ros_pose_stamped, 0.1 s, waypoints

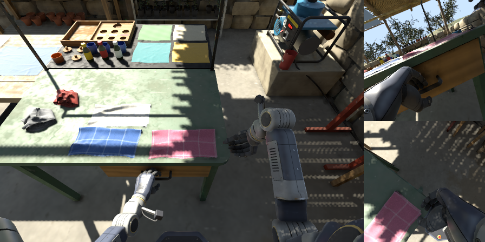R 470 -185 887, 12 74 -66, 13 -67 -73, 23, tips 15 28 124, 21 66 125, 4 66 125, -12 66 122, -27 68 109. L 392 106 702, 45 -31 -84, -88 0 -47, 29, tips 15 -25 124, 21 -69 126, 4 -69 125, -13 -70 121, -27 -72 109. Base. Head 0 52. Camera 107 0 1495, 61 0 -79, 0 -100 0
right_pose: {position: {x: 0.4699, y: -0.1850, z: 0.8869}, orientation: {x: -0.910, y: -0.034, z: -0.080, w: 0.405}}
right_gripper: {position: 0.0226}
right_thumb: {thumb_x: 0.0152, thumb_y: 0.0282, thumb_z: 0.1243}
right_index: {index_x: 0.0212, index_y: 0.0657, index_z: 0.1255}
right_middle: {middle_x: 0.0043, middle_y: 0.0659, middle_z: 0.1254}
right_ring: {ring_x: -0.0123, ring_y: 0.0659, ring_z: 0.1216}
right_little: {little_x: -0.0275, little_y: 0.0680, little_z: 0.1091}
left_pose: {position: {x: 0.3915, y: 0.1057, z: 0.7016}, orientation: {x: -0.650, y: 0.705, z: -0.276, w: 0.061}}
left_gripper: {position: 0.0290}
left_thumb: {thumb_x: 0.0153, thumb_y: -0.0250, thumb_z: 0.1244}
left_index: {index_x: 0.0207, index_y: -0.0688, index_z: 0.1257}
left_middle: {middle_x: 0.0038, middle_y: -0.0691, middle_z: 0.1249}
left_ring: {ring_x: -0.0126, ring_y: -0.0703, ring_z: 0.1211}
left_little: {little_x: -0.0274, little_y: -0.0722, little_z: 0.1090}
base: {forward: 0.0000, left: 0.0000, turn_left: 0.000}
head: {pan: 0.000, tilt: 0.907}

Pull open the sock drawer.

right_pose: {position: {x: 0.4700, y: -0.1848, z: 0.8865}, orientation: {x: -0.910, y: -0.034, z: -0.080, w: 0.405}}
right_gripper: {position: 0.0225}
right_thumb: {thumb_x: 0.0152, thumb_y: 0.0279, thumb_z: 0.1243}
right_index: {index_x: 0.0213, index_y: 0.0657, index_z: 0.1255}
right_middle: {middle_x: 0.0037, middle_y: 0.0658, middle_z: 0.1252}
right_ring: {ring_x: -0.0123, ring_y: 0.0661, ring_z: 0.1217}
right_little: {little_x: -0.0279, little_y: 0.0676, little_z: 0.1095}
left_pose: {position: {x: 0.3943, y: 0.1046, z: 0.6961}, orientation: {x: -0.651, y: 0.705, z: -0.276, w: 0.062}}
left_gripper: {position: 0.0282}
left_thumb: {thumb_x: 0.0155, thumb_y: -0.0247, thumb_z: 0.1245}
left_index: {index_x: 0.0207, index_y: -0.0687, index_z: 0.1258}
left_ring: {ring_x: -0.0126, ring_y: -0.0702, ring_z: 0.1212}
left_little: {little_x: -0.0273, little_y: -0.0720, little_z: 0.1090}
base: {forward: 0.0003, left: 0.0000, turn_left: 0.000}
head: {pan: 0.000, tilt: 0.899}
